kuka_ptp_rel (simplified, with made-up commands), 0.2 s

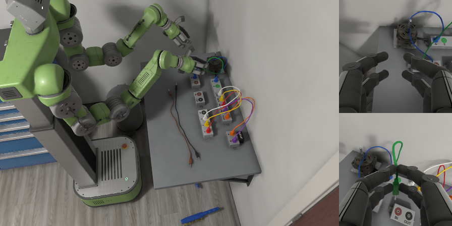R joints -28 7 53 65 11 -82 115, 687 67 199, 81 21 -55, 34 -93 15, 0, tips 19 -5 148, 18 10 148, -18 12 146, -18 -11 146. L joints 11 -5 71 66 45 -116 121, 634 273 194, 61 0 -79, 0 -100 0, 24, tips 18 20 147, 18 -20 147, -18 -20 147, -18 20 147. Torso joints 682. Base. Camera 440 -899 1246, 3 56 -82, 99 -14 -6

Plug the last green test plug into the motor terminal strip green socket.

R: PTP_REL {A1 0.54, A2 3.50, A3 -6.90, A4 -2.22, A5 -9.93, A6 15.23, A7 1.43}
L: GRIP(24.9)
